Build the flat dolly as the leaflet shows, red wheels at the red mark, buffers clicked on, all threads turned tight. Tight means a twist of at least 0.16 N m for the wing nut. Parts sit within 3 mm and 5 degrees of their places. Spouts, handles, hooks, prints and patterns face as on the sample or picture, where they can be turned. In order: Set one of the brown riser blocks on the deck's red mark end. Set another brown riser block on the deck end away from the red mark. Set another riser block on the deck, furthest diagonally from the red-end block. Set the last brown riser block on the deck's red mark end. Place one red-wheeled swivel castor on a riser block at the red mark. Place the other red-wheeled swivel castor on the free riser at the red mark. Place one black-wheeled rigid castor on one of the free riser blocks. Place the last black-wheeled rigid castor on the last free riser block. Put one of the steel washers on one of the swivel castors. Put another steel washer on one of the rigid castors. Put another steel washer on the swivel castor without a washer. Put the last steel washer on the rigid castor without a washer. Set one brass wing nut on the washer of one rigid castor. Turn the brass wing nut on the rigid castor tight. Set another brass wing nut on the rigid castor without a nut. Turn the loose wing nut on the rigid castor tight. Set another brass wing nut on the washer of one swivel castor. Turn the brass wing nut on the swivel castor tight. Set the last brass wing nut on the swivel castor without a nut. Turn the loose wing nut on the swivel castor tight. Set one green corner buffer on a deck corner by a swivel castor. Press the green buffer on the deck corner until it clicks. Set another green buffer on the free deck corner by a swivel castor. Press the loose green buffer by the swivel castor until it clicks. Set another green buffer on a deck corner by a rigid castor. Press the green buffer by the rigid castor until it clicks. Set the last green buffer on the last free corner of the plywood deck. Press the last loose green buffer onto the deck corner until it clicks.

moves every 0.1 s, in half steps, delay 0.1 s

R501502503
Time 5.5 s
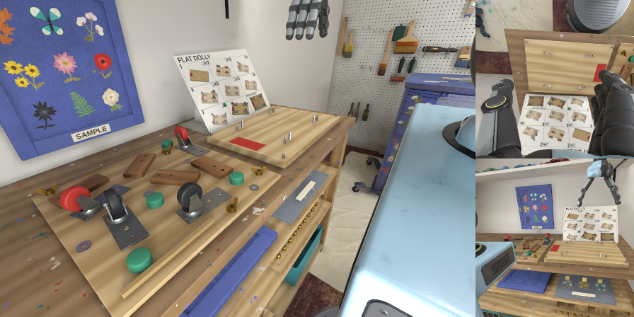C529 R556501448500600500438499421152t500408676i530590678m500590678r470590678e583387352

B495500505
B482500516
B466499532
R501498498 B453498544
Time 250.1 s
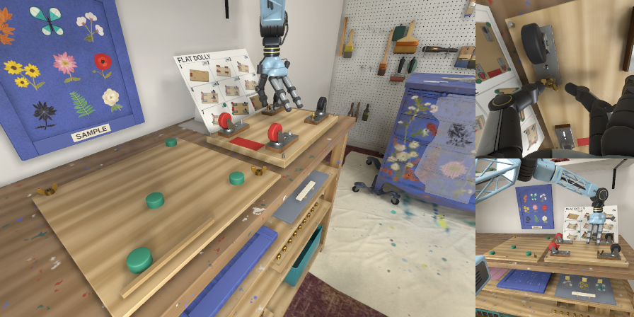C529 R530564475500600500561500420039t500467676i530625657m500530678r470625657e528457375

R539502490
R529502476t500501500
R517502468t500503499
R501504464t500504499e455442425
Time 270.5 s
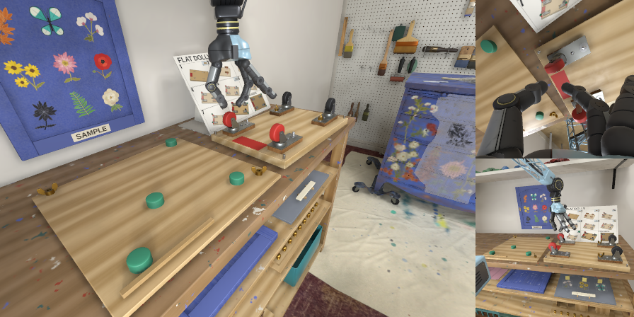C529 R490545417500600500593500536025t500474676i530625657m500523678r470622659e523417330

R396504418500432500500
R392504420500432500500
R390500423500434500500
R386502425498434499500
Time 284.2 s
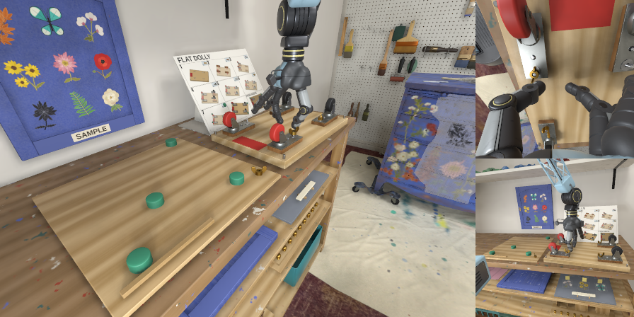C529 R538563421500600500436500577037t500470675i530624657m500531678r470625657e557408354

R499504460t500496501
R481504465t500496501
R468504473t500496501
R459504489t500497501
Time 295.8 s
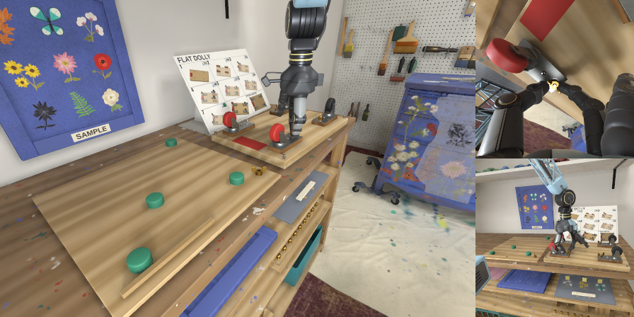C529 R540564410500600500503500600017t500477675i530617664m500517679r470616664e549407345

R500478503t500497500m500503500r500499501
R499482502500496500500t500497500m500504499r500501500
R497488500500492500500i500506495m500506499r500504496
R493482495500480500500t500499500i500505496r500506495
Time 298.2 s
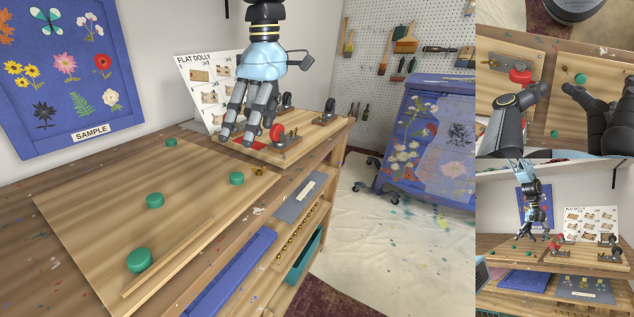C529 R513551376501600500454501411026t500474675i530624657m500524678r470619662e567392332

R478568475499438502500e456516503
R484560484499458502500e458514497
R490546490500474500500
R495528497500486500500
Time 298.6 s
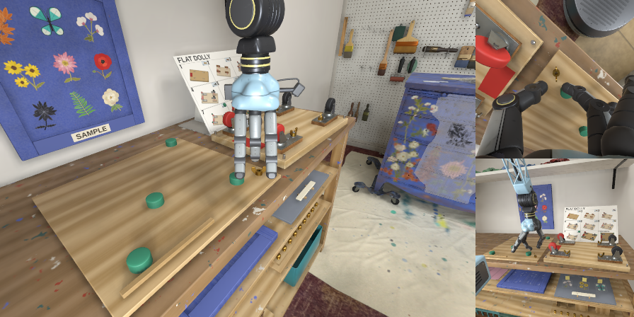C529 R508564371500600500497500400026t500475675i530624657m500524678r470619662e562398340

R499516502
hold
hold
hold
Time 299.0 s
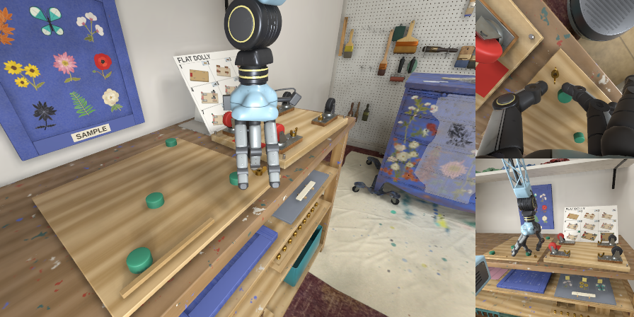C529 R507567370500600501503501400026t500475675i530624657m500524678r470619662e560400343

R500512503m500499500
R500520503498502499500t500504500m500496500
R500528503
R500528503t500504500m500496500
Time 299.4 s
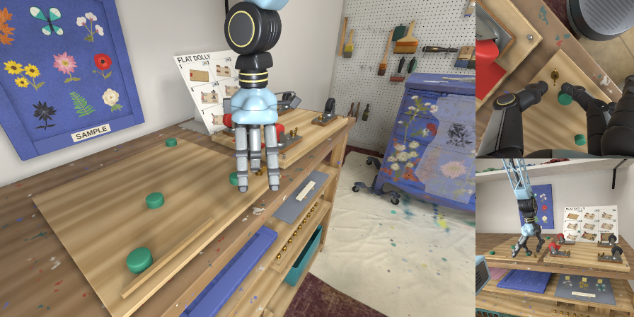C529 R507570370500600500502500400023t500476675i530624657m500522678r470619662e559401344

R500524503t500504500m500495500
R500518503t500504500
R500510503t500504500m500495500
Rt500504500m500495500
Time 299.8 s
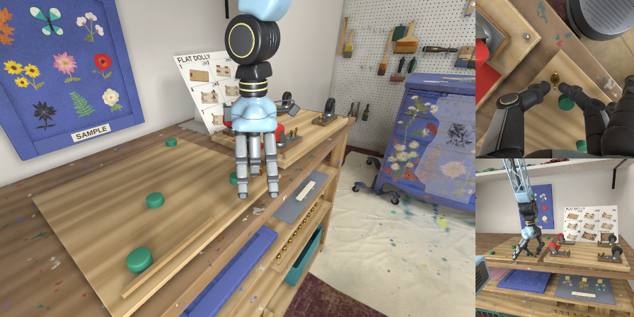C529 R507574370500600500502500400013t500480675i530624657m500517678r470619662e556404347

Rt500504500m500495500
Rt500504500m500495500
Rt500504500m500495500
Rt500504500m500495500
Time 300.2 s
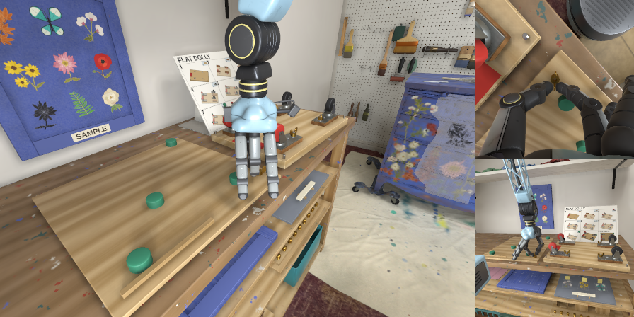C529 R507574370500600500502500400003t500485675i530624657m500511678r470619662e556404347

Rt500504500m500499500
Rt500502499i500499501m500496498
Rt500505497i500494505m500489494r500503498
Rt500509495i500493506m500482491r500498501
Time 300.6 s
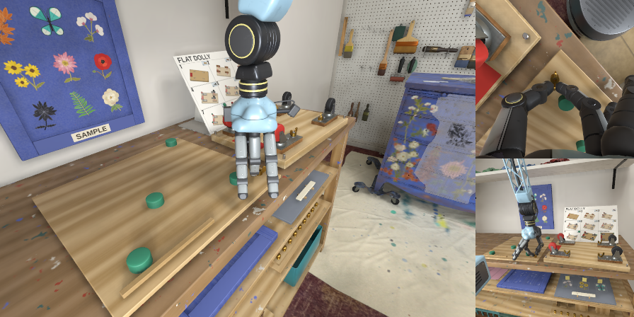C529 R507574370500600500502500400000t500486676i530624657m500510678r470619662e556404347

Ri500492506r500494504
Rt500508497i500492506m500487494r500492506
R500502503t500503499i500492506m500494498r500492505
R500496503i500492505r500492505
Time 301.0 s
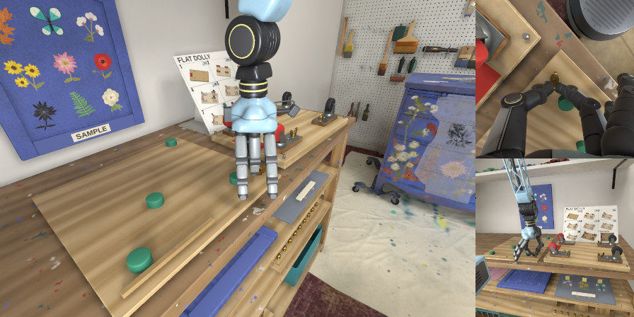C529 R507574370500600500502500400000t500487675i530615665m500509677r470613666e556404347

R500490503i500492505r500492505
R502488504500504500500i500492505r500492505
R500490507500508500500i500492505r500492505
R500478514499522502500i500492505r500494503
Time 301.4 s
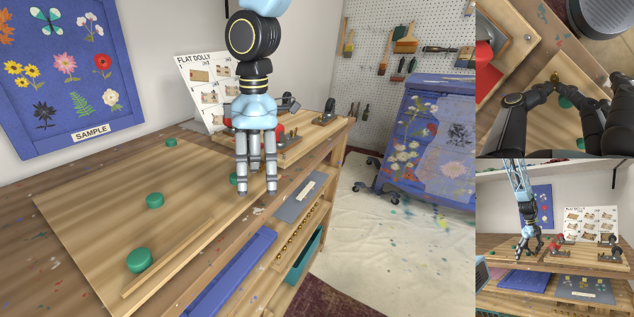C529 R507572370500600500500500400000t500487675i530605671m500509678r470604672e557403346

R501462520497536500500
R501442530498554499500m500492497r500498501
R499430536498570499500t500505498m500490496r500497501
R499422540498580499500t500506498i500499500m500489495
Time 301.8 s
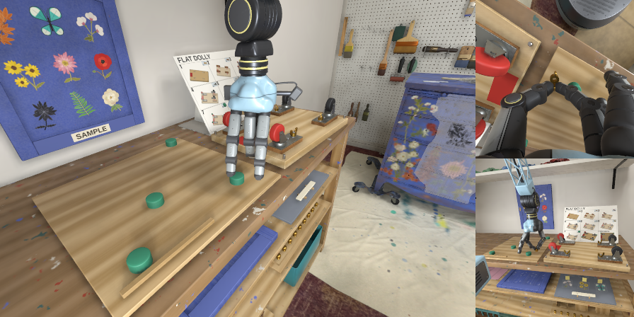C529 R507562375500600500470500404000t500487675i530599675m500509678r470599675e560399341

R499422543497584500500t500507497i500499500m500487494r500497501
R498436545497586500500t500508496i500498500m500486493r500498501
R499454543497586500500t500510496i500497501m500484493
R500474546498586499500
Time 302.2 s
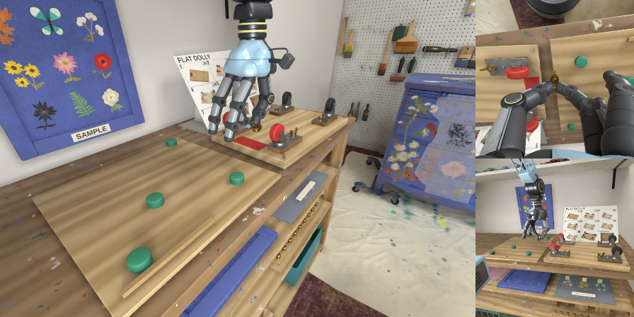C529 R507547383499600499421498439000t500487675i530597675m500508677r470595676e563394333

R499490543500586500500
R499500543499586502500e465496459
R499502543499586502500
R499502543499586502500
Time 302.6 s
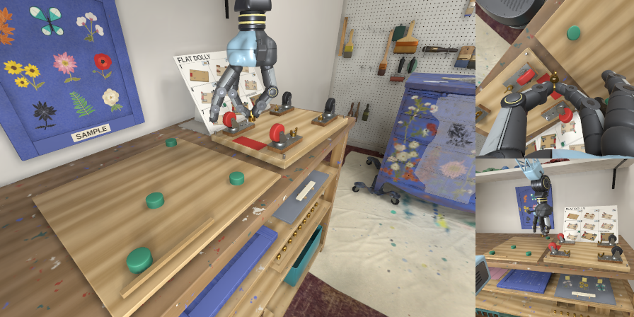C529 R506544391497600499400497497000t500487675i530595676m500508678r470595676e559395331

R498504545500586500500
R501504544500586500500
R499504543500584500500
R499504543502584501500
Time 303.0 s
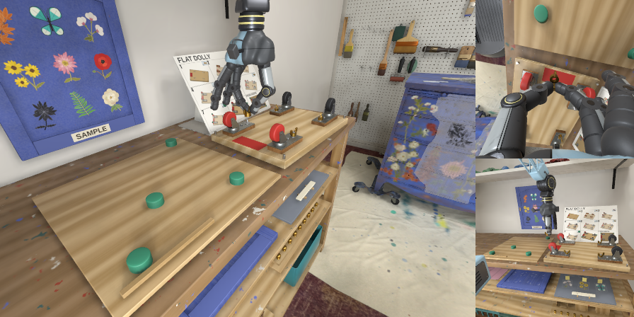C529 R506544401497600500422498562000t500487675i530595676m500508678r470595676e551399332

R498502545502586501500
R499504543500586503500
R496502544502586501500
R499504543502586501500
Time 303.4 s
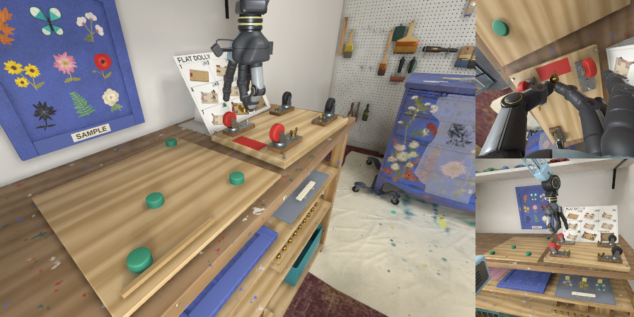C529 R506544409497600502465497594000t500487675i530595676m500508678r470595676e545401332

R496502544502586501500
R498504545502586501500
R498502545502586501500e443516448
R496504544502586501500
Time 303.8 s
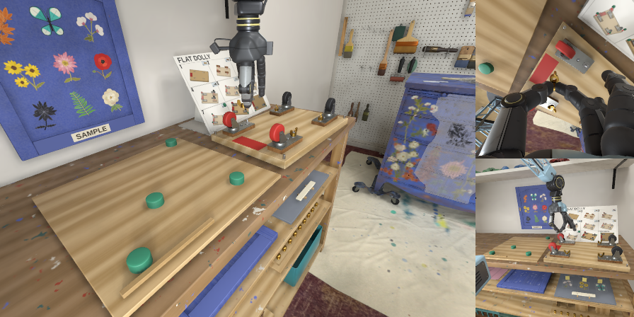C529 R505544417499600504527496596000t500487675i530595676m500508678r470595676e536407332

R497504542501586498500
R498506545501586498500
R498510545503586500500
R498522545503586500500
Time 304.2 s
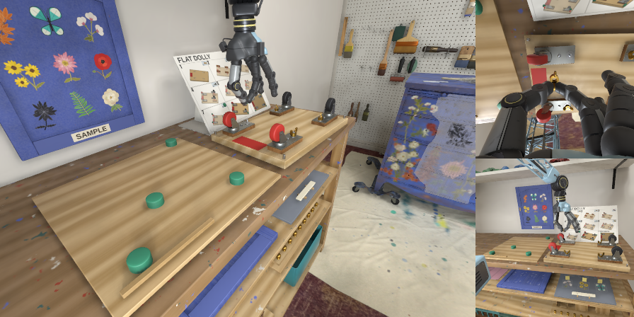C529 R505544426502600505578495562000t500487675i530595676m500508678r470595676e525416333

R498534545500584500500
R499548540500576500500
R499554536501564498500
R497550525503546500500
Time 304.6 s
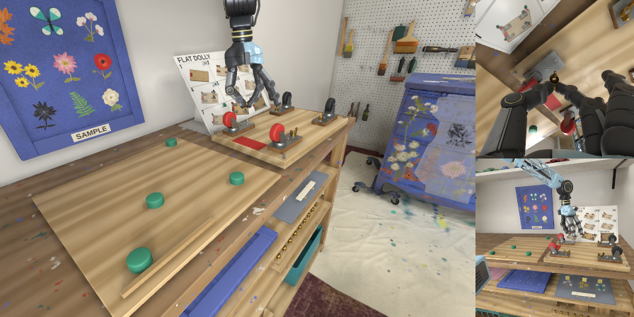C529 R505553435506600502600494505000t500487675i530595676m500508678r470595676e514432339

R497542518502530501500
R501528508502514501500
R499516504500504500500t500508497m500487494
R499508502t500507497m500489495r500499500
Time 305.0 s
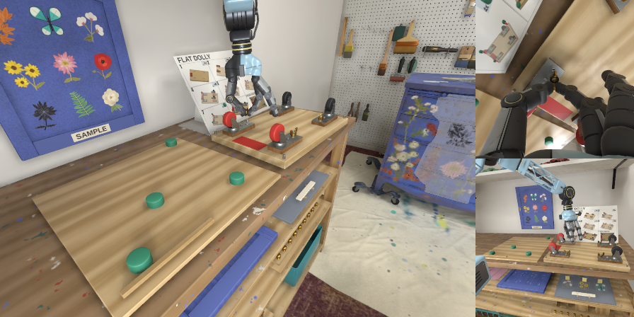C529 R504559437506600502599494491000t500487675i530595676m500508678r470595676e511437341

Rt500503499i500499500m500494498
Ri500501500r500501500
Ri500502499m500494497r500503499
R498504503
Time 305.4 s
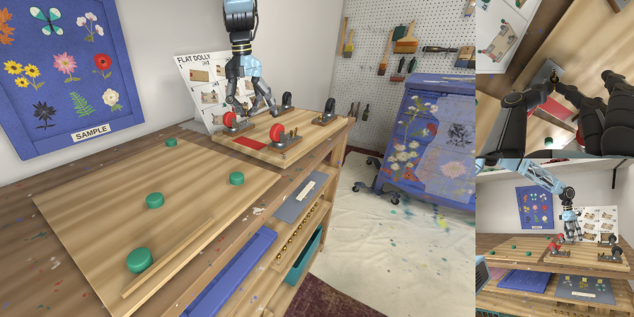C529 R504559437506600502599494491000t500486675i530596676m500509678r470596676e511437341

R498506506501500498500
R499510509
R499512509502500497500
R499512509
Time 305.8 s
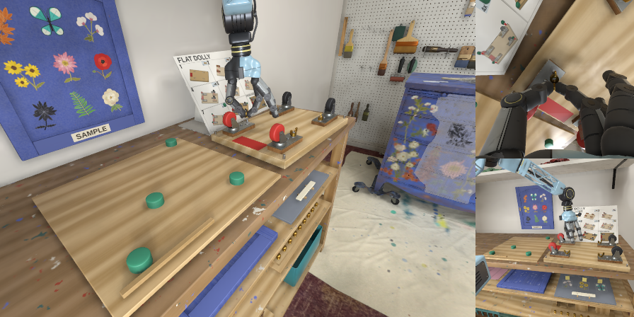C529 R504560437507600503599493491000t500486675i530597675m500509678r470596676e511438341

R499510509502500497500
R500510510
R500512507
R500512503
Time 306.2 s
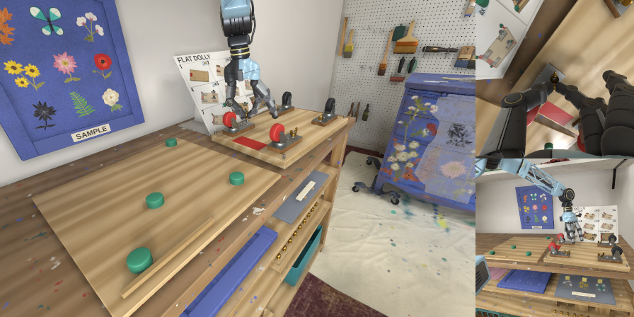C529 R504562439509600504599492491000t500486675i530597675m500509678r470596676e510440341

R500510500
R500508500
R499510502
R499514504
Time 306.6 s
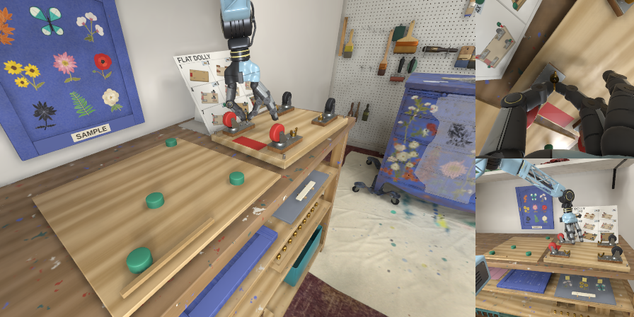C529 R504563438509600504599492491000t500486675i530597675m500509678r470596676e509441342

R499512504
R499508504e478488448
Re479486446
hold
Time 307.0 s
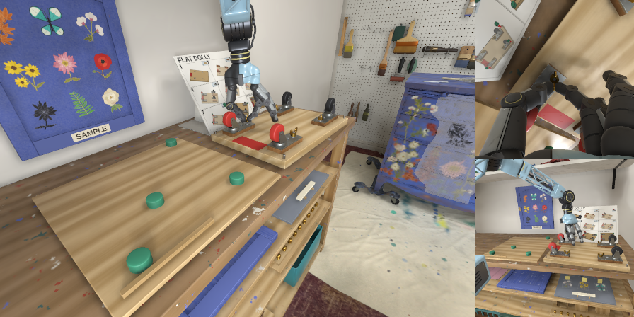C529 R504565439509600504599492491000t500487675i530597675m500509678r470596676e509442342

hold
R499506502i500501500
Rt500503499m500495498
Rt500501500i500499500m500498500
R499504502498500499500t500499500i500499500m500501500
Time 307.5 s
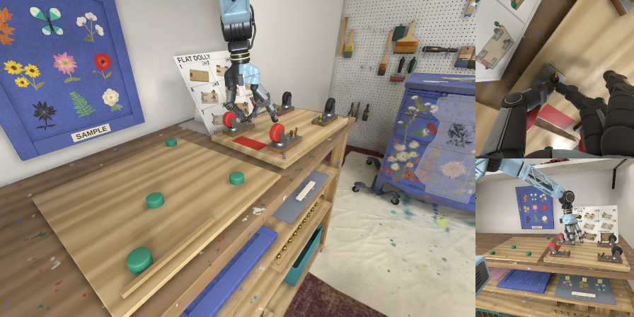C529 R504565439509600504599492491000t500487675i530598675m500509678r470596676e508442342

hold
Rt500499500m500501500
Rt500498500m500501500
R499504504t500496500m500503500
Rt500493500i500509495m500508500r500509495
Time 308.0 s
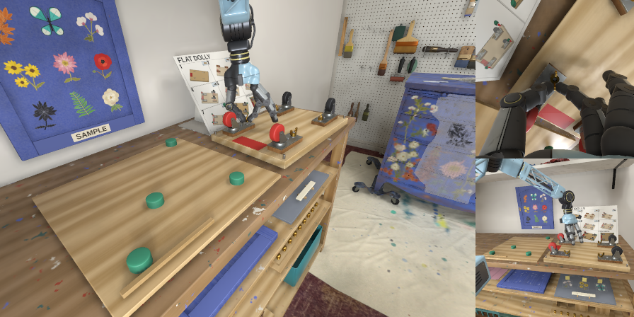C529 R504565438509600504599491491003t500485675i530596675m500511678r470596676e508443342

Rt500490500i500516491m500511500r500517490
Rt500488500i500517490m500513500r500519488
Rt500487500i500518488m500513500r500518487
Ri500514490r500512491
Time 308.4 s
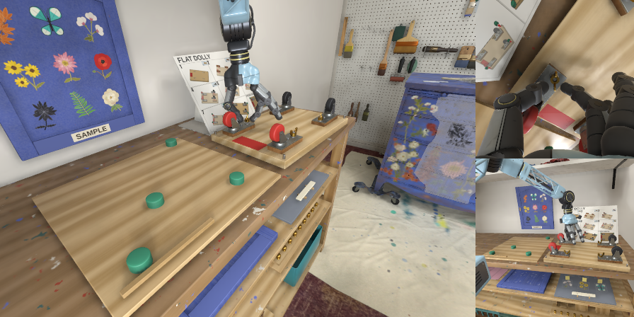C529 R504565439509600504599491491025t500475675i530612667m500523678r470613666e508443342

Ri500509493r500508494
Ri500505496
R502504501499500502500r500503498
R512504504496500509500
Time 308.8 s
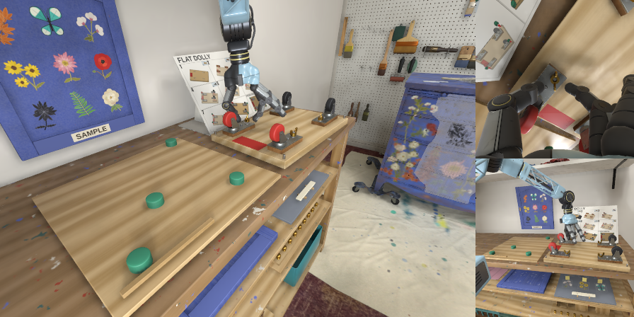C529 R504565439509600504599491491039t500467675i530623658m500530678r470623658e508443342

R520504507493500517500i500501499
R524498512494500515500
R517494514
R504494525
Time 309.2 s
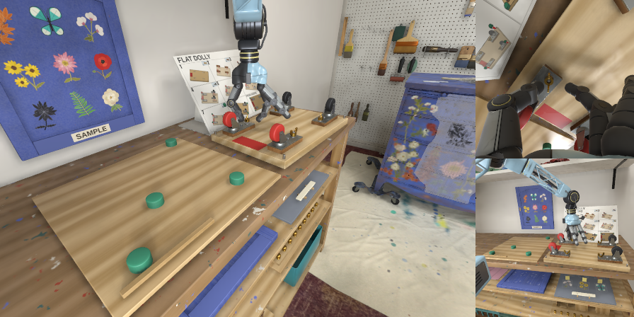C529 R508565440500600500600500491040t500467675i530624657m500530678r470625657e514439347

R498498538
R510502541
R526504533
R536502518
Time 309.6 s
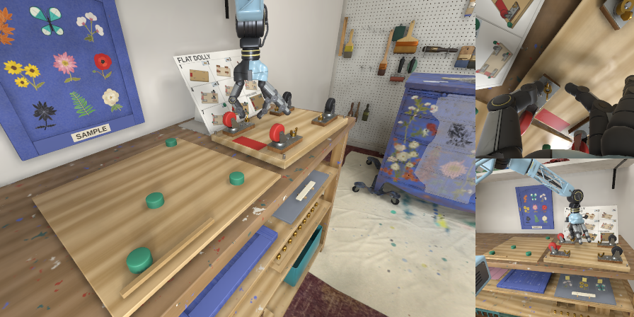C529 R510564446500600500600500491040t500467676i530625657m500530678r470625657e516441352

R539504503
R536504486t500502500
R531504473
R515502464t500503500
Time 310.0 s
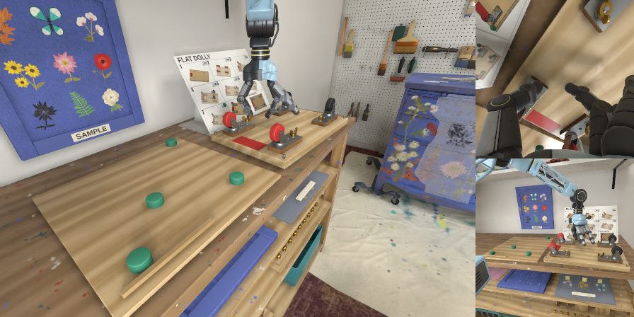C529 R517564445499600500600501491042t500465676i530625657m500530678r470625657e518439353

R499502460t500504500
R480504462
R469504471
R458504487
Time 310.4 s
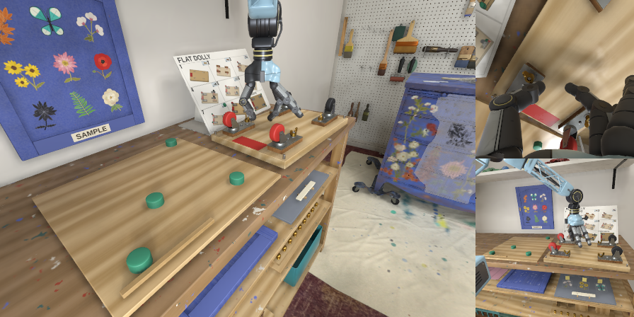C529 R517564437499600500600501490037t500470676i530625657m500530678r470625657e518434348

R454504502t500498500
R457506519t500496501
R467504533
R483504542t500495501
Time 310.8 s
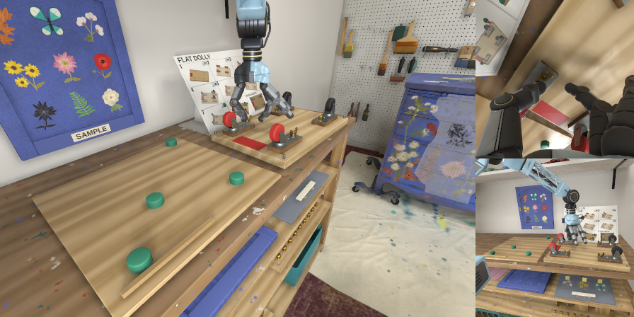C529 R509564438500600500600500491036t500471675i530625657m500530678r470625657e515436346

R500504546t500495501
R517502541
R530502533e492482473
R541504519e492472465
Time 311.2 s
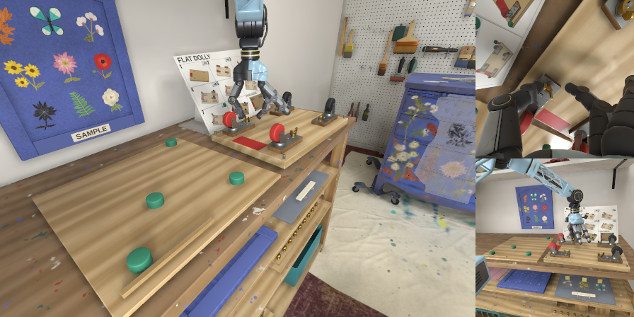C529 R509564446500600500600500491042t500465677i530625657m500530678r470625657e516441351

R541504504t500501499
R538504488t500502499
R529504472t500504499
R515504461t500505499
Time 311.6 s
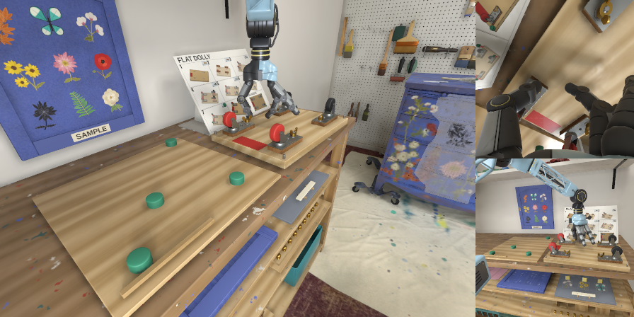C529 R517564445499600500600501491044t500463677i530625657m500530678r470625657e518439353

R498502457t500505499
R480502462
R468504473
R458506487
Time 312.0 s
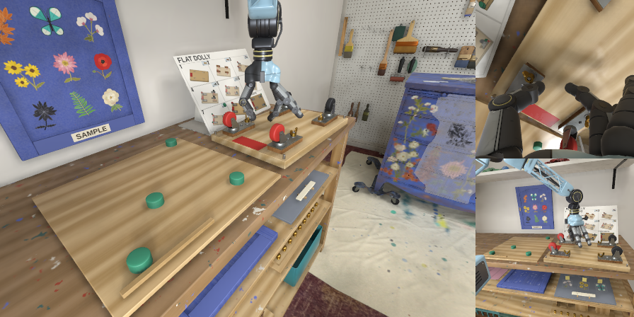C529 R517564437500600500600501490037t500469675i530625657m500530678r470625657e518435348

R454504502
R459504520t500497501
R468504531
R484504537t500496501
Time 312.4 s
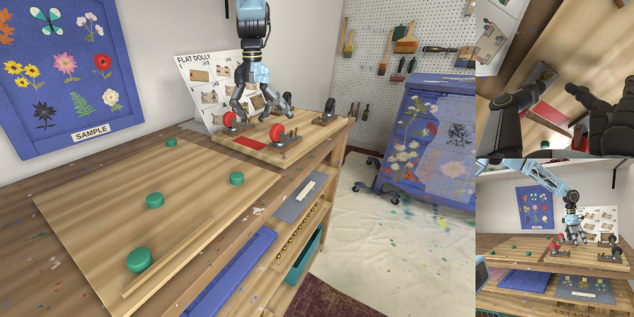C529 R509564438500600500600500491037t500470675i530625657m500530678r470625657e515436346

R496504537t500496501
R503502524
R504504508t500498500
Rt500499500
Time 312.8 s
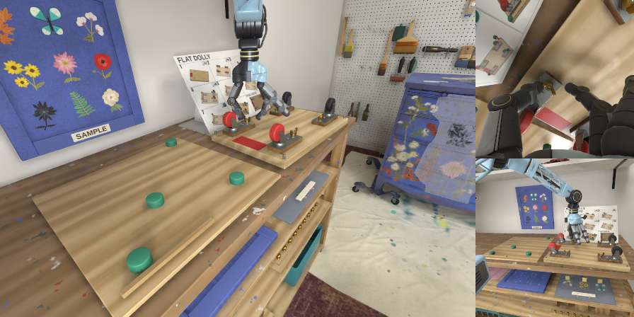C529 R508564443500600500600500491041t500466676i530625657m500530678r470625657e515440350

hold
Rt500501500
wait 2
R504502512t500502500
R510502521
